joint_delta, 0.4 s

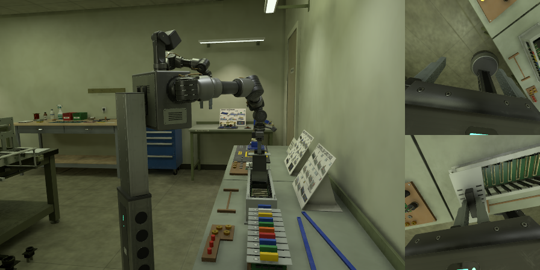R joints 93 -1 -122 58 -64 19 11, 621 -84 235, 0 0 -100, -63 -78 0, 16. L joints 132 40 -130 100 -75 29 143, 521 361 478, 0 0 -100, 0 -100 0, 110. Torso joints 916. Base. Camera -549 -1491 605, 48 86 -15, 87 -49 -2

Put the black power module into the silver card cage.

R451484480449528490481484 L501501500502500499501500
